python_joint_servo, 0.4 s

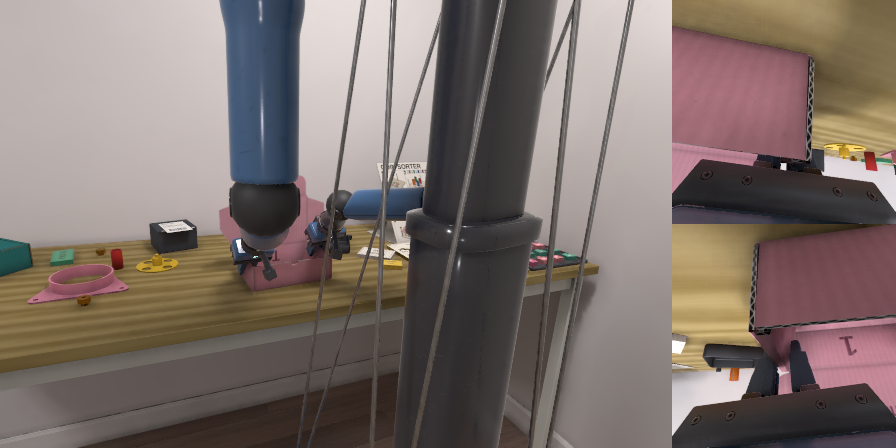R joints -28 -9 90 -31 -47 41, 489 -92 837, 69 -6 -72, 1 100 -7, 19. L joints -20 -10 87 -20 -37 29, 492 113 815, 69 -3 -72, 6 100 1, 13. Torso joints 782. Base. Camera -452 419 1194, 82 -51 -25, -52 -86 3
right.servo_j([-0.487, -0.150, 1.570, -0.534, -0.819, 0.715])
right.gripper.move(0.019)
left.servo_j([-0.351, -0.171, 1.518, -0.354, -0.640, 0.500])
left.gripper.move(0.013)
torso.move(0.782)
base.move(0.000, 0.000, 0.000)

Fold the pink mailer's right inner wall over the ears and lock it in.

right.servo_j([-0.444, -0.158, 1.573, -0.450, -0.779, 0.707])
right.gripper.move(0.009)
left.servo_j([-0.356, -0.164, 1.514, -0.362, -0.660, 0.519])
left.gripper.move(0.000)
torso.move(0.781)
